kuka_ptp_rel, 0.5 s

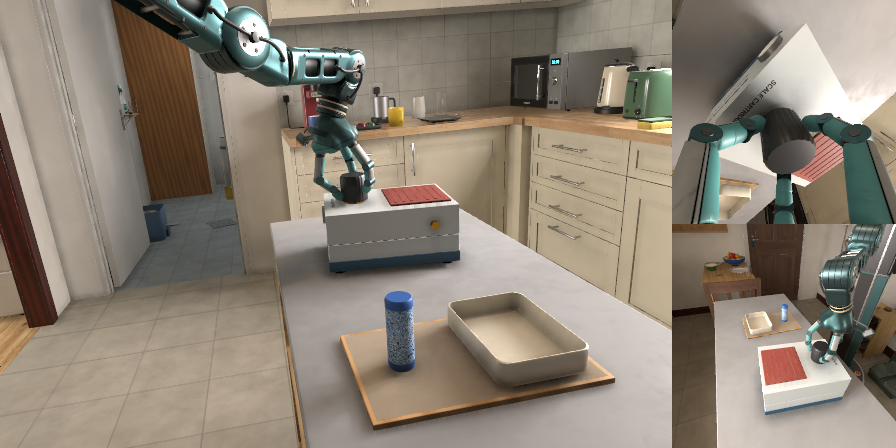R joints -6 51 36 12 -108 31, 625 58 955, 26 -11 -96, 88 -38 29, 49, tips 0 -33 151, 28 16 152, -29 17 152. Torso joints 794. Base. Camera -52 -644 1178, 63 72 -29, 73 -68 -8

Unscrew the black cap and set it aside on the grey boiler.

PTP_REL {A1 0.07, A2 0.18, A3 -0.28, A4 -24.27, A5 2.52, A6 -65.47}
GRIP(34.9)
